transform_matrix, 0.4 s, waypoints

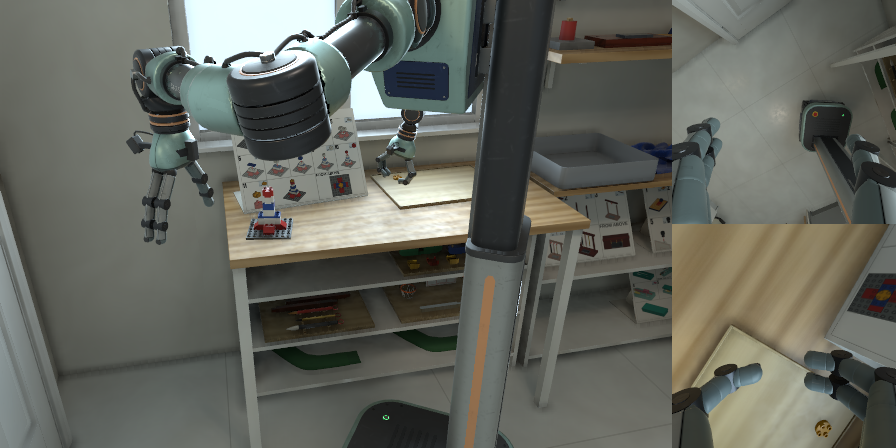R 272 -538 77, 24 3 -97, 94 -26 23, 38, tips 0 -29 130, 12 26 130, -12 26 130. L 368 395 336, 0 0 -100, 0 -100 0, 126, tips 0 75 145, 12 -74 147, -12 -74 147. Base. Camera -182 1078 717, 34 -84 -43, -93 -37 -1
right matrix: 0.247 0.938 0.241 0.272 0.965 -0.261 0.027 -0.538 0.088 0.226 -0.970 0.077; gripper: 0.038; thumb: 0.000 -0.029 0.130; index: 0.012 0.026 0.130; middle: -0.012 0.026 0.130
left matrix: 1.000 0.000 -0.002 0.368 0.000 -1.000 -0.001 0.395 -0.002 0.001 -1.000 0.336; gripper: 0.126; thumb: 0.000 0.075 0.145; index: 0.012 -0.074 0.147; middle: -0.012 -0.074 0.147
base: 0.000 0.000 0.000

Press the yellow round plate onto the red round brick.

right matrix: 0.059 0.996 0.072 0.205 0.997 -0.063 0.051 -0.613 0.056 0.069 -0.996 0.071; gripper: 0.044; thumb: 0.000 -0.031 0.130; index: 0.012 0.030 0.130; middle: -0.012 0.030 0.131
left matrix: 1.000 0.000 -0.001 0.367 0.000 -1.000 0.000 0.395 -0.001 0.000 -1.000 0.336
